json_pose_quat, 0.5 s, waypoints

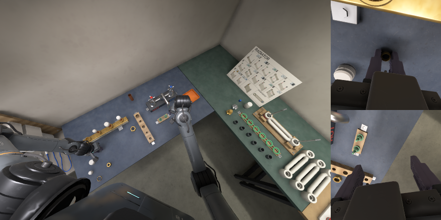R 462 33 231, 0 0 -100, 0 -100 0, 94. L 54 504 13, 0 0 -100, 81 -58 0, 20. Base. Head 22 69. Camera 212 21 944, 34 14 -93, 37 -93 0
{"right": {"position": [0.462, 0.033, 0.231], "rotation": [0.000, -1.000, 0.000, 0.000], "gripper": 0.094}, "left": {"position": [0.054, 0.504, 0.013], "rotation": [0.003, -0.890, -0.456, 0.000], "gripper": 0.020}, "base": [0.000, 0.000, 0.000], "head": [0.382, 1.199]}

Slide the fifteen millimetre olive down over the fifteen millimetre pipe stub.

{"right": {"position": [0.462, 0.033, 0.232]}, "left": {"position": [0.054, 0.507, 0.035], "gripper": 0.000}, "head": [0.384, 1.199]}
